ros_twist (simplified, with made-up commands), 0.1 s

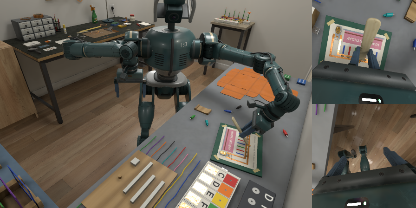R 363 -204 132, 0 0 -100, 0 -100 0, 110. L 552 271 65, -20 -41 -89, -90 44 0, 23. Base. Camera 1166 -132 635, -82 5 -57, 4 100 3

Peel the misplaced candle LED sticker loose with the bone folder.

right_twist: {linear: {x: 0.000, y: 0.000, z: 0.000}, angular: {x: 0.00, y: 0.00, z: 0.00}}
right_gripper: {position: 0.110}
left_twist: {linear: {x: 0.000, y: 0.000, z: 0.000}, angular: {x: 0.00, y: 0.00, z: 0.00}}
left_gripper: {position: 0.000}
cmd_vel: {linear: {x: 0.000, y: 0.000}, angular: {z: 0.00}}
